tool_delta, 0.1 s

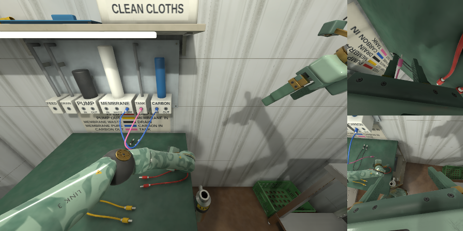R 306 135 298, -20 83 52, 94 1 34, 110. L -71 565 434, -60 56 57, -27 53 -80, 34. Base. Head 0 33. Camera 620, 0 55 84, 100 0 0

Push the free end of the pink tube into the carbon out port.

R500500500500500500500 L502492506503500501500 B500500500
